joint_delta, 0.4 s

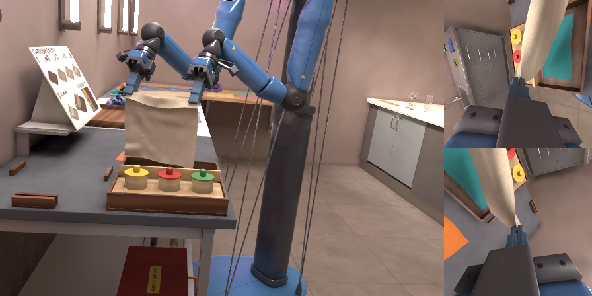R joints -16 15 107 13 -87 -110, 587 -19 1118, 47 37 -80, 62 51 60, 2. L joints -30 -1 127 -36 -107 -37, 453 144 1118, 47 37 -80, -61 -51 -60, 2. Torso joints 840. Base. Camera 1048 1100 1286, -58 -77 -26, -81 57 10

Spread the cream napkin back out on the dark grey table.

R509491517494492525501 L503506495510513468501 B500500500
